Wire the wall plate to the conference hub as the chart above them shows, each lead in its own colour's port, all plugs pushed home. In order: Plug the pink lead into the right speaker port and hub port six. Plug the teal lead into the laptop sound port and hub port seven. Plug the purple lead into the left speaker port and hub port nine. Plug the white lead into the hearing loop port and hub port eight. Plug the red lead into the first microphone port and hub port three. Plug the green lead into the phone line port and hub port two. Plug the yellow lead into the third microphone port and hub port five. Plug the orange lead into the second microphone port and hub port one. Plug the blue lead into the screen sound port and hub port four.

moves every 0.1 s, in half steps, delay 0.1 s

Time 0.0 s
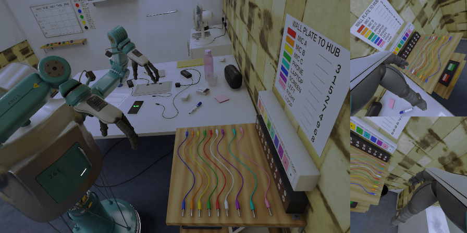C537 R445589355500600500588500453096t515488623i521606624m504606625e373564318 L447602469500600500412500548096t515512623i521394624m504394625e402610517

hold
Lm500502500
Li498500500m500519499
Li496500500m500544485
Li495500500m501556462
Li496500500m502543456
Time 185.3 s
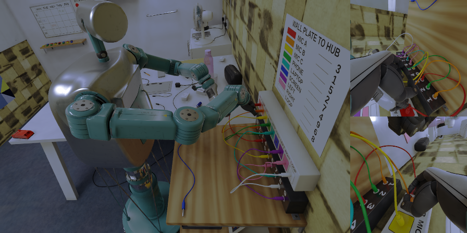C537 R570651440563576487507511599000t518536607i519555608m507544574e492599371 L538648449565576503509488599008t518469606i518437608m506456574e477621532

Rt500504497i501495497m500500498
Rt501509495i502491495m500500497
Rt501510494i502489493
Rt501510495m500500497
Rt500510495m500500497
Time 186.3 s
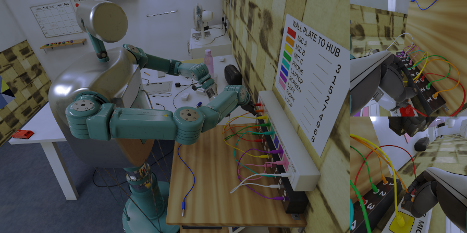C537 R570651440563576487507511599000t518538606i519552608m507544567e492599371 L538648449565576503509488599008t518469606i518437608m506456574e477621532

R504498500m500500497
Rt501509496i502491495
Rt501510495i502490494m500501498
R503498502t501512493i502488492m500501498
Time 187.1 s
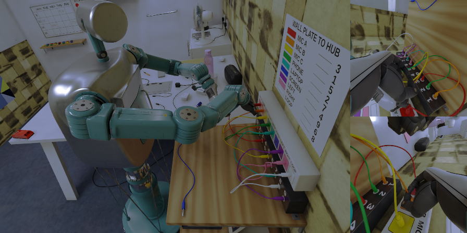C537 R570651441563576487507512599000t518538605i519551607m507545562e492599372 L538647449565576503509488599008t518469606i518437608m506456574e477621532

R509498500
R508498498
R509498496
R511498497
R513498501
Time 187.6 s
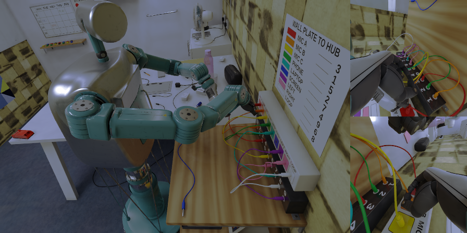C537 R570651441563576487507511599000t519538605i519551607m507545562e492599372 L538647449565576503509488599008t518469606i518437608m506456574e477621532

R515500497
R516498495
R519498495
R522498498
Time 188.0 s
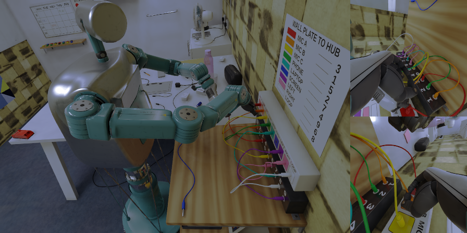C537 R570651441563577487507511599000t519538604i520551606m507545562e492599373 L537647449565576503509488599008t518469606i518437608m506456574e477621532

R523498497
R523496497
R523494497
Ri502488494
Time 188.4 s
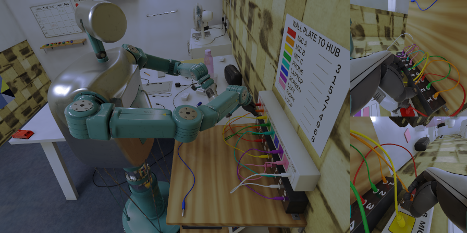C537 R572652441563577487507511599000t521538605i520549604m507545562e492600374 L537647449565576503509488599008t518469606i518437608m506456574e477621532

R508488498
R499488497i503487491
R499488497t498516490
Ri503486490
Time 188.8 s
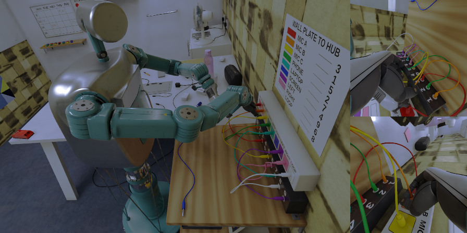C537 R572652441563576487507512599000t522540605i520548606m507545562e492600374 L538647449565576503509488599008t518469606i518437608m506456574e477621532

hold
Rt499517489
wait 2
R500490500t498512492i502490492m500500502
R497490501t497501497i500503498m500499504
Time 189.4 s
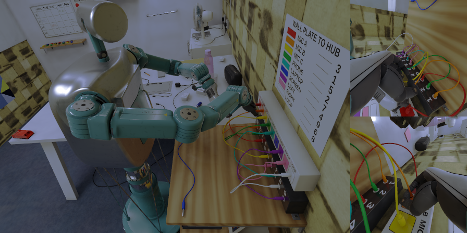C537 R572652440563576486507512599000t522541606i520549607m507545562e492600373 L538648450565576503509488599008t518469606i518437608m506456574e477621532

Rt496492500i498512501m499500507
R497488501500500500500t496490501i498513501m499498508
R487480502t496489501i498513501m500498505
R474478497t497493500i499507500m500499504
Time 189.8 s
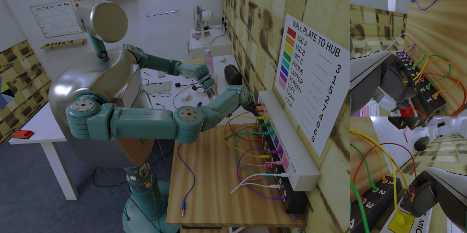C537 R572650440564576487507511599002t519534606i518559607m506544569e492599373 L538648449565576503509488599008t518469606i518437608m506456574e477621532

R458472481t500499500i500501500
R443468462m500501503
R432468442m500501502e491482401
R425470429
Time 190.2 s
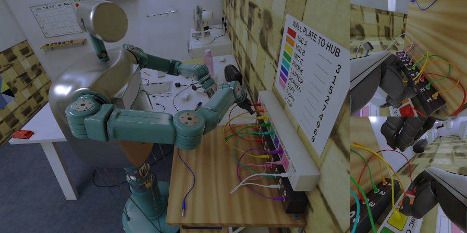C537 R563644437564576486507512599009t517530607i518564608m506543573e492597361 L538648449565576503509488599008t518469606i518437608m506456574e477621532

R429478426499500502500t500501500i500499500
R440482435
R456488451
R471492466
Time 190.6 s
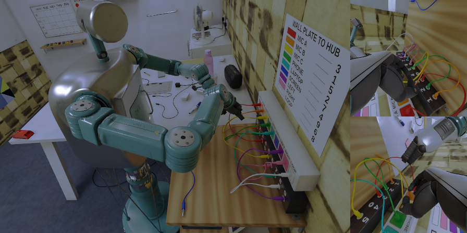C537 R549639422564576486507512599007t518531607i518563608m506543574e487594341 L538648449565576503509488599008t518469606i518437608m506456574e477621532

R485498482
R494500494
hold
hold
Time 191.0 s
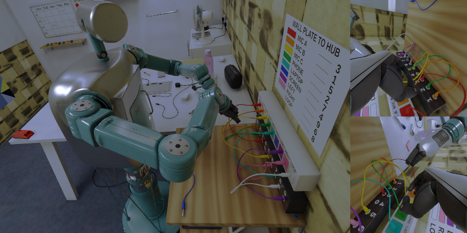C537 R544638418563576486507512599007t518531607i518563608m506543574e485594335 L538648450565576503509488599008t518469606i518437608m506456574e477621532

B499499500
B493496500
B480489500
B467481500
B458476500
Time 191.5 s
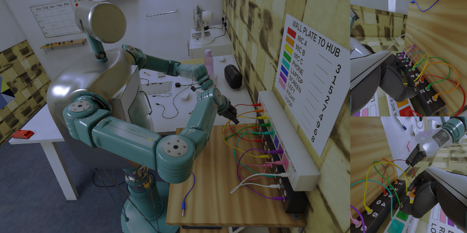C537 R542638416563577486507512599007t518531607i518563608m506543574e481594334 L535648448564576503509488599008t518469606i518437608m506456574e473621530

B455475500
B459477500
B469483500
B483491500
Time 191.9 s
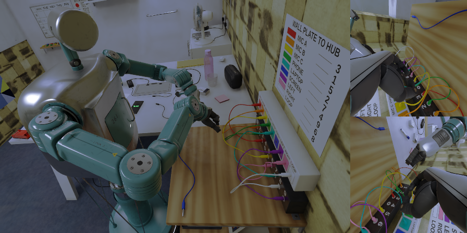C537 R521638407563576486507512599007t518531607i518563608m506543574e461594325 L514647439565576503509488599008t518469606i518437608m506456574e454621521

hold
hold
hold
hold
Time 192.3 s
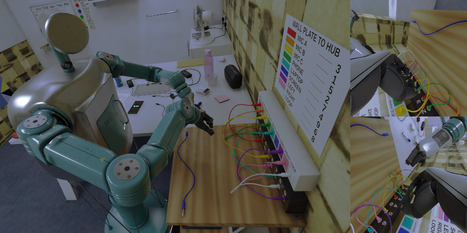C537 R517638405563576486507512599007t518531607i518563608m506543574e457594323 L510648437565576503509488599008t518469606i518437608m506456574e449621519

hold
hold
hold
R486504483505498498500 L495500504500494500500
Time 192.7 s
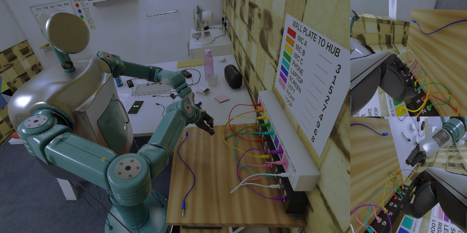C537 R517638405563576486507512599007t518531607i518563608m506543574e457594323 L510648437565576503509488599008t518469606i518437608m506456574e450621520

R470508463513494498500 L489500512498488499500
R452516439520490497500 L481500517498480499500
R439520420524490497500 L476500523498472499500
R428528407527494497500 L472500530498464499500
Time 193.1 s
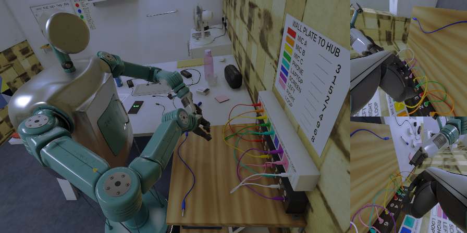C537 R513639400564576493504506600007t518531607i518563608m506543574e450596313 L509648439565576507503489599008t518469606i518437608m506456574e447622521

R422534402528500495500 L467502534498460499500
R421542403525514496500 L466506536498458499500
R426548411520528497500 L467508534498458499500
R439548432511536497500 L472510530498460499500
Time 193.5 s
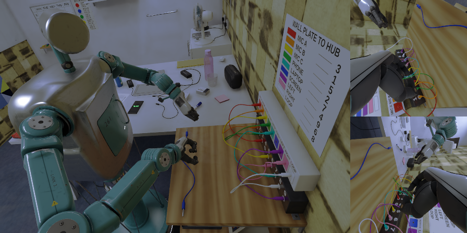C537 R495646379567573509505484599007t518531607i518563608m506543574e423600292 L501648447560576525473491596008t518469606i518437608m506456574e441626522

R457542453504540497500 L477512524499464497500
R469540465500546500500e444548506 L480514523501466498500
R474540472497552501500e464556519 L479518525500462500500
R479540479495558502500 L476524526498458499500
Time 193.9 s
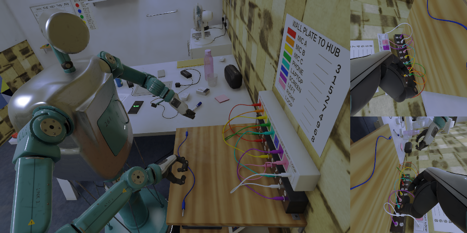C537 R485656366568573493532479592007t518531607i518563608m506543574e405610289 L496651453552575539447492585008t518469606i518437608m506456574e437631520

R485538485491560504500 L477530524499456497500
R490536490490560506500 L481536522499456497500
R494536494491560509500 L486542517501456498500
R496538495491560511500 L488550514501458498500
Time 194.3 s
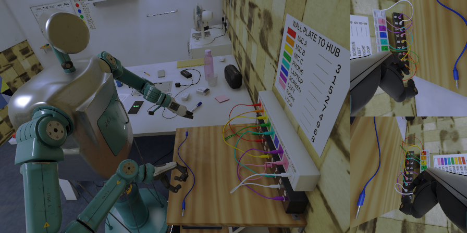C537 R481664361557573462568484571007t518531607i518563608m506543574e402626299 L490657459538576553423494564008t518469606i518437608m506456574e432638515

R497538496493558512500 L491556511502456497500
R497540496493558512500e525560587 L494560510500456496500
R497540496496558511500e528550586 L493564508499458497500
R498540495496556511500 L495566509501462498500
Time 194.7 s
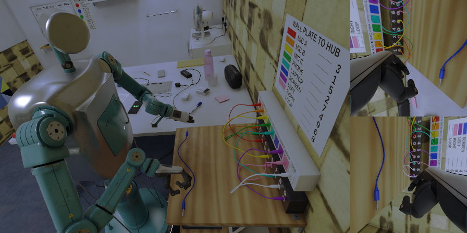C537 R479672359529574439593493536007t518531607i518563608m506543574e406642317 L488668462521575563407496536008t518469606i518437608m506456574e428645506

R498542495498552512500 L496564507501468498500
R498542495500544509500 L497554505501476498500
R500542496499530506500 L498542503501486498500
R500534496498516503500 L499528502
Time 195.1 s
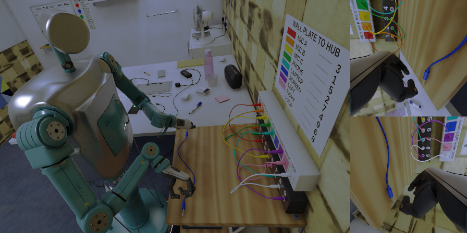C537 R478679358501575433600501502007t518531607i518563608m506543574e410649332 L486680464507574567401497514008t518469606i518437608m506456574e425649499

R500518500500506500500 L500514500e501498503
R500506500 Le504496505
L500500500
hold
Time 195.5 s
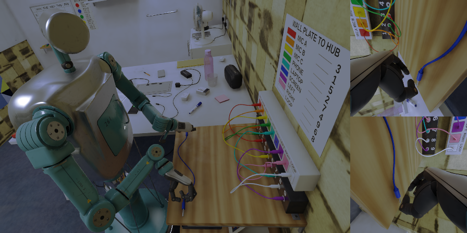C537 R477685357492574433600502490007t518531607i518563608m506543574e410650335 L486685464505574567401497510008t518469606i518437608m506456574e424649498

R500504500 L501502498
R499512502502498501500 L501510498497500501500
R499518502 L499518497
R500522500 L498522499
